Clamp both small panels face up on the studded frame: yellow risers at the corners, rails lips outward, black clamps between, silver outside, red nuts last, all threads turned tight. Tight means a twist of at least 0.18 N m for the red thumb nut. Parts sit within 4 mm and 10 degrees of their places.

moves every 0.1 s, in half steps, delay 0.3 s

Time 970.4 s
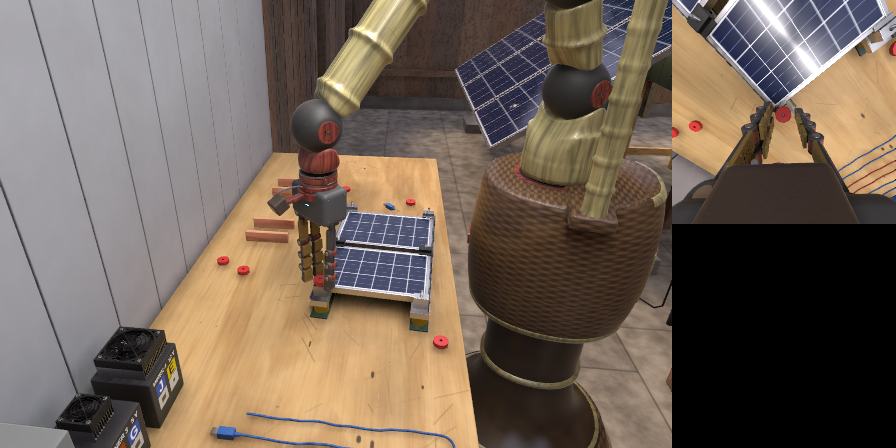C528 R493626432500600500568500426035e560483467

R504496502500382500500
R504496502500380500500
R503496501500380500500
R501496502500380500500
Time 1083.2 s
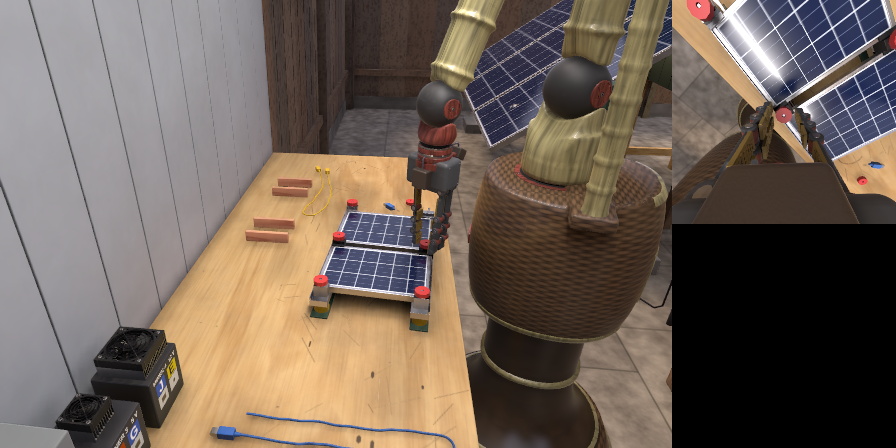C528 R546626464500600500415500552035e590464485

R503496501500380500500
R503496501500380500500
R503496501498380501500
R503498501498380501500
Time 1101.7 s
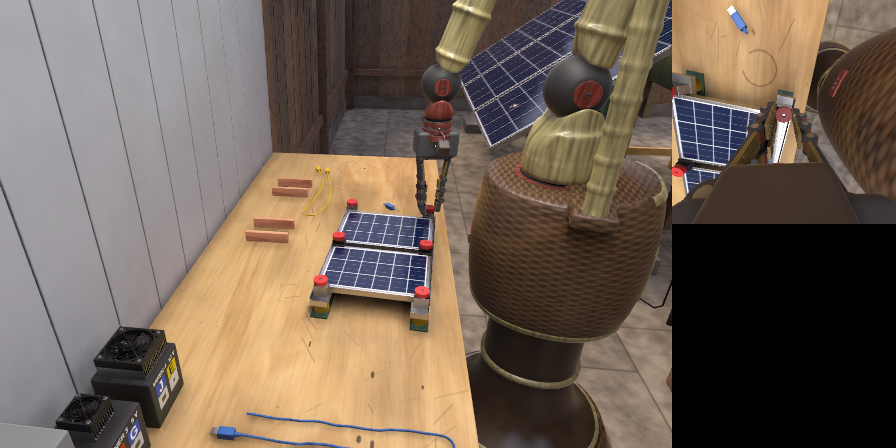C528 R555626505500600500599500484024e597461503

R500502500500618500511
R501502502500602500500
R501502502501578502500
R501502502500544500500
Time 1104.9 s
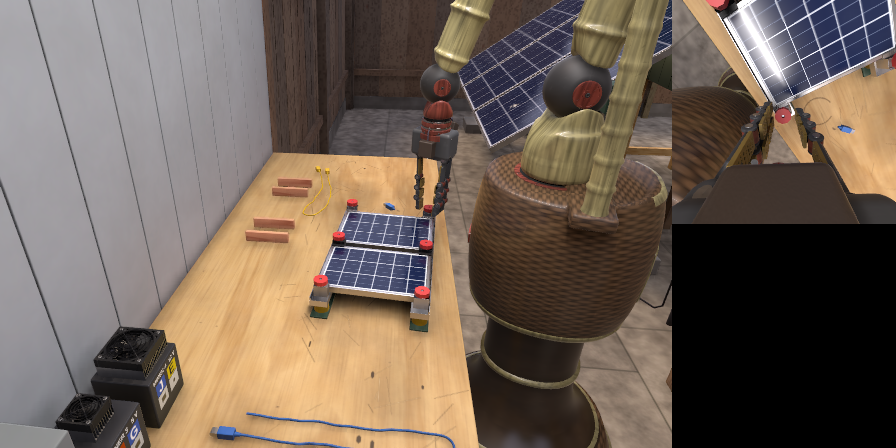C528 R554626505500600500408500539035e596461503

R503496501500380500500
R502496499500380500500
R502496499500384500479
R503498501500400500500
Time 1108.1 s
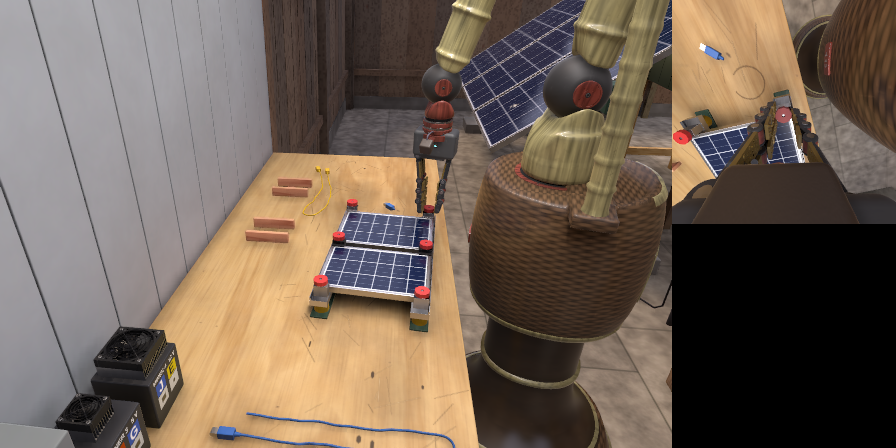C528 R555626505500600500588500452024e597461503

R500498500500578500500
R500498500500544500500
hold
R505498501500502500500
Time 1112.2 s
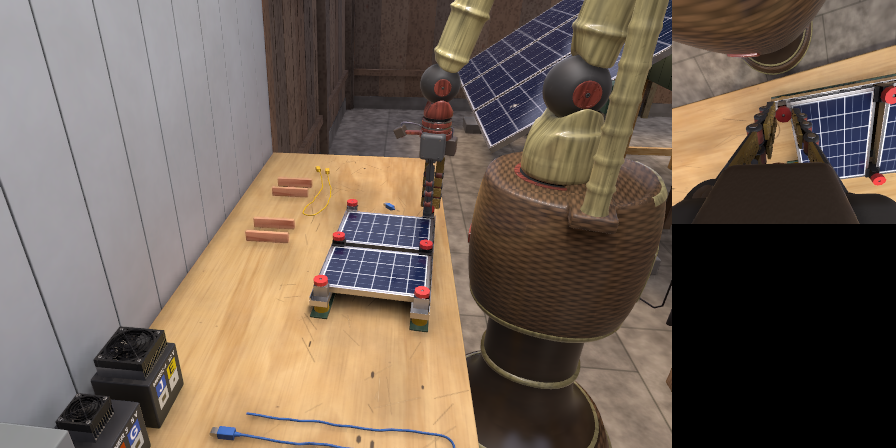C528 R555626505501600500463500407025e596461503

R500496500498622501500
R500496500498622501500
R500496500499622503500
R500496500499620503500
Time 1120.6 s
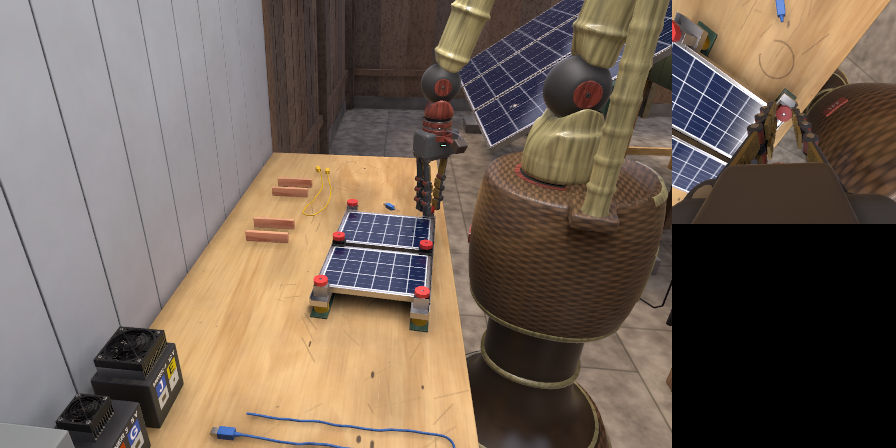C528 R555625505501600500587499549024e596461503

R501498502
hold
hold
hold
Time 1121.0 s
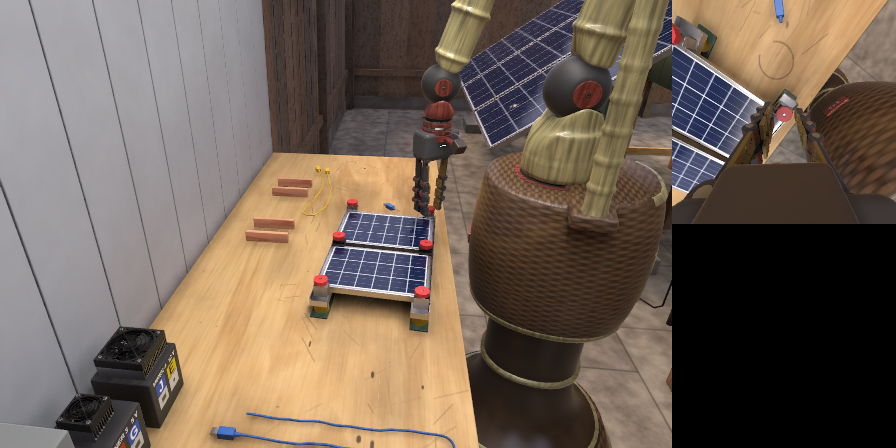C528 R555626505500600500588500547040e596461503

R503480501498500501540
R503456501498500501540
R503426501500500500540
R503402501500498500540
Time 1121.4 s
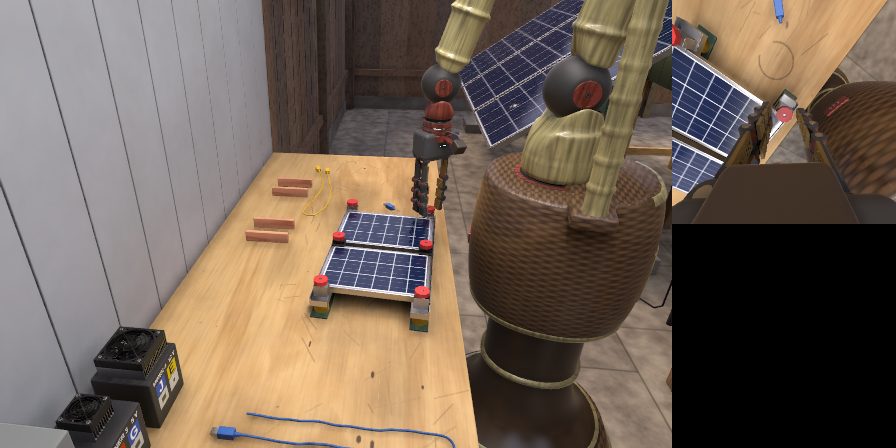C528 R555624505500600500588500547040e598460503

R501390502500500500540
R501394502499500498540
R501418502
R500444500
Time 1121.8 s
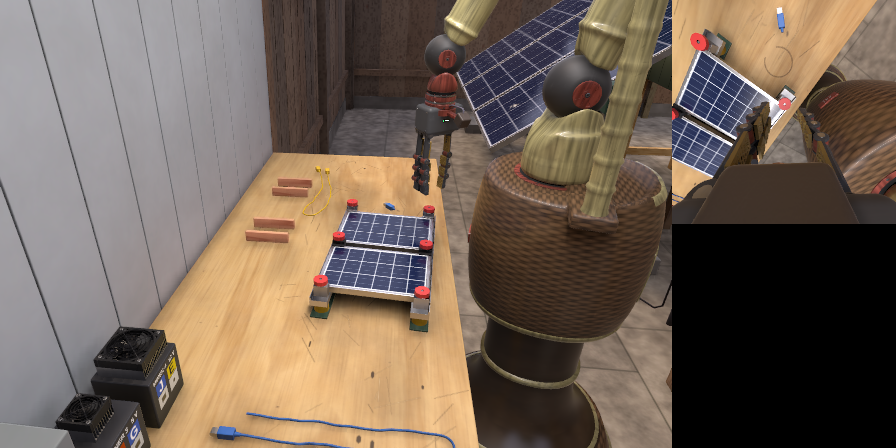C528 R555606505499600500588501547052e618453501

R500472500
hold
Re507506500
hold
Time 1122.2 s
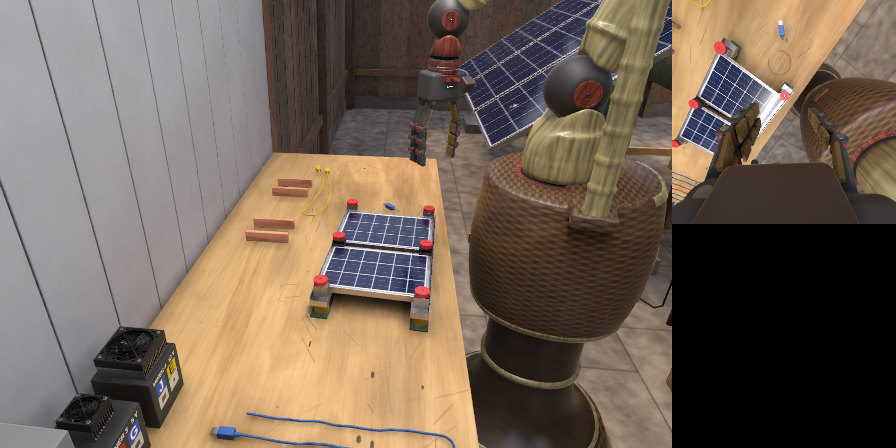C528 R555593505500600500588500547085e629451500

R504496502
hold
hold
hold
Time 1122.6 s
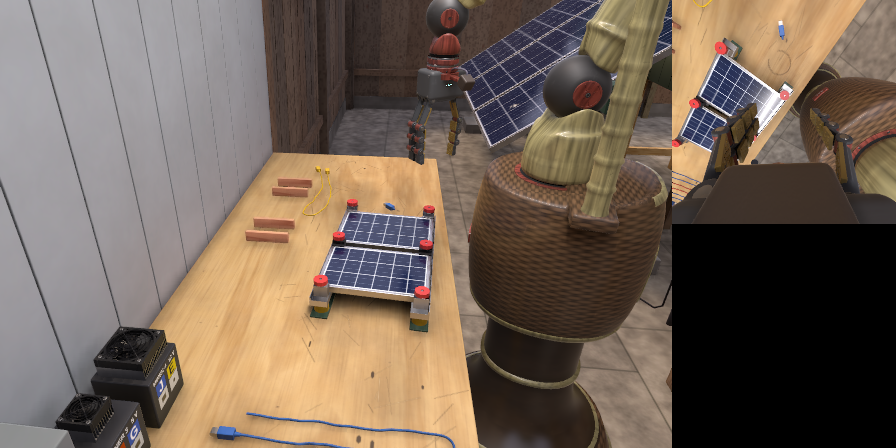C528 R555593505500600500588500547085e630452500

hold
hold
hold
hold
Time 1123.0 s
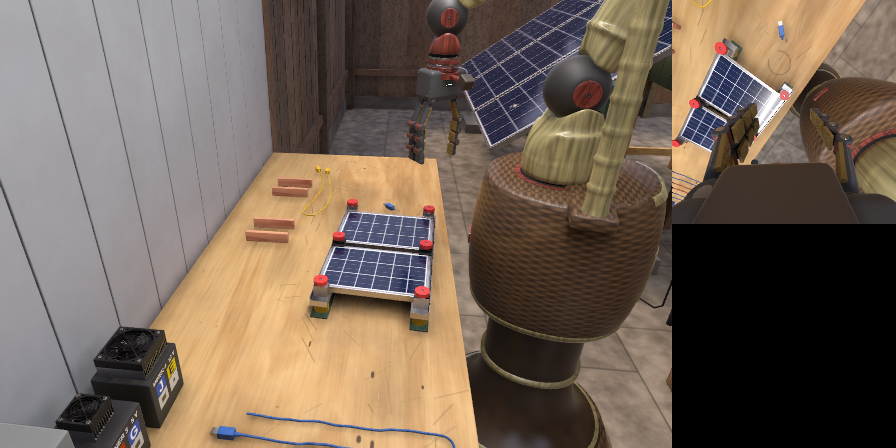C528 R555593505500600500588500547085e630452500

hold
hold
hold
hold
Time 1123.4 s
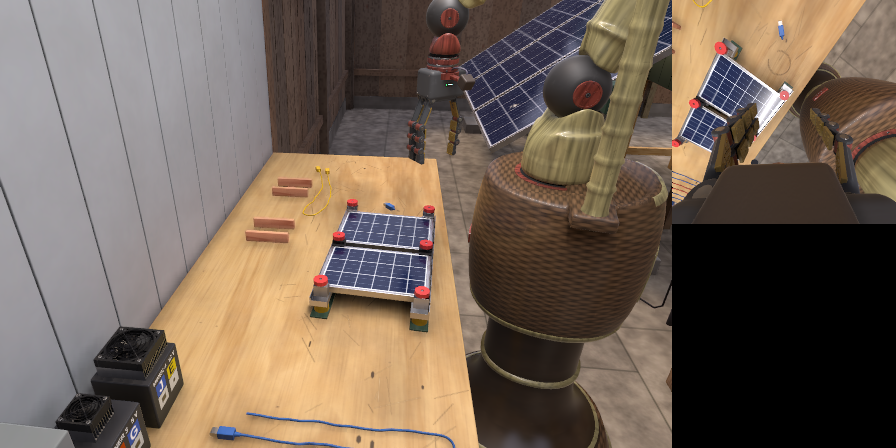C528 R555593505500600500588500547085e630452500

done
